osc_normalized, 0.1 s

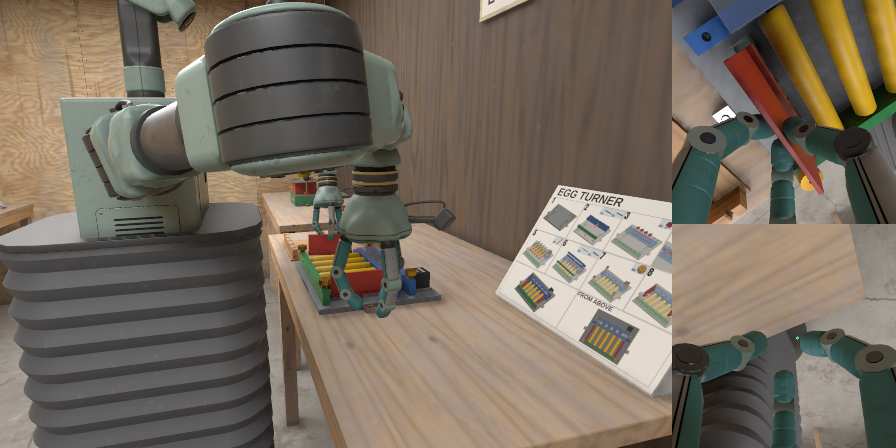R 340 -297 164, 0 0 -100, -81 -59 0, 30, tips 0 -23 147, 20 12 147, -20 12 147. L 424 381 92, -4 -29 -96, 1 -96 29, 7, tips 0 7 146, 11 -8 146, -11 -8 146. Base. Camera 171 -808 387, 22 95 -21, 97 -23 -2

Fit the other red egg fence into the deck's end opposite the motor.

[0.000, 0.000, 0.000, 0.000, 0.000, 0.000, 0.58, 0.000, 0.000, 0.000, 0.000, 0.000, 0.000, 0.000, 0.000, 0.000, 0.000, 0.000, 0.000, 0.000, 0.000, 0.000, 1.00, 0.000, 0.000, 0.000, 0.000, 0.000, 0.000, 0.000, 0.000, 0.000, 0.000, 0.000, 0.000]
